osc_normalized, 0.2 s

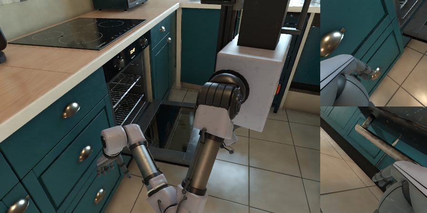R 203 -209 150, 33 34 -88, 62 63 48, 96, tips 15 -13 123, 26 106 124, 5 106 126, -16 106 122, -40 102 103. L 366 354 529, -31 0 -95, -95 8 30, 96, tips 15 12 123, 26 -105 124, 5 -106 125, -16 -106 122, -40 -102 103. Base. Camera -92 728 1219, 45 -69 -56, -85 -52 -4

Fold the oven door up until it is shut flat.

[-0.005, 0.000, 0.156, 0.027, -0.032, 0.000, -1.00, 0.000, 0.000, 0.000, 0.000, 0.000, 0.000, 0.000, 0.000, 0.000, 0.000, 0.000, 0.000, 0.000, 0.000, 0.000, 0.000, 0.000, 0.000, 0.000, 0.000, 0.000, -1.00, 0.000, 0.000, 0.000, 0.000, 0.000, 0.000, 0.000, 0.000, 0.000, 0.000, 0.000, 0.000, 0.000, 0.000, 0.000, 0.000, 0.000, 0.000]
